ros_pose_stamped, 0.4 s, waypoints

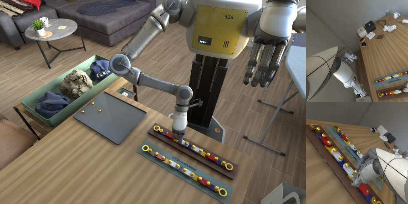R 495 -36 57, 0 0 -100, 99 14 0, 3, tips 18 37 122, 19 65 124, 7 48 72, -11 45 64. L 580 129 582, 0 0 -100, -100 0 0, 104, tips 9 10 133, 25 -112 135, 6 -113 135, -11 -113 131. Base. Camera 1056 45 863, -66 -27 -71, -37 93 -1
right_pose: {position: {x: 0.4951, y: -0.0363, z: 0.0571}, orientation: {x: 0.654, y: 0.757, z: 0.000, w: 0.000}}
right_gripper: {position: 0.0028}
right_thumb: {thumb_x: 0.0175, thumb_y: 0.0374, thumb_z: 0.1223}
right_index: {index_x: 0.0190, index_y: 0.0654, index_z: 0.1238}
right_middle: {middle_x: 0.0072, middle_y: 0.0475, middle_z: 0.0720}
right_ring: {ring_x: -0.0106, ring_y: 0.0447, ring_z: 0.0645}
left_pose: {position: {x: 0.5805, y: 0.1292, z: 0.5819}, orientation: {x: 0.707, y: -0.707, z: -0.001, w: 0.001}}
left_gripper: {position: 0.1037}
left_thumb: {thumb_x: 0.0088, thumb_y: 0.0100, thumb_z: 0.1331}
left_index: {index_x: 0.0249, index_y: -0.1124, index_z: 0.1349}
left_middle: {middle_x: 0.0065, middle_y: -0.1126, middle_z: 0.1353}
left_ring: {ring_x: -0.0113, ring_y: -0.1132, ring_z: 0.1313}
base: {forward: 0.0000, left: 0.0000, turn_left: 0.000}

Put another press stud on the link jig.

right_pose: {position: {x: 0.4960, y: -0.0363, z: 0.0429}, orientation: {x: 0.654, y: 0.757, z: 0.001, w: 0.000}}
right_gripper: {position: 0.0000}
right_thumb: {thumb_x: 0.0176, thumb_y: 0.0410, thumb_z: 0.1211}
right_index: {index_x: 0.0195, index_y: 0.0621, index_z: 0.1225}
right_middle: {middle_x: 0.0072, middle_y: 0.0475, middle_z: 0.0721}
right_ring: {ring_x: -0.0107, ring_y: 0.0447, ring_z: 0.0646}
left_pose: {position: {x: 0.5805, y: 0.1293, z: 0.5819}, orientation: {x: 0.707, y: -0.707, z: 0.000, w: 0.001}}
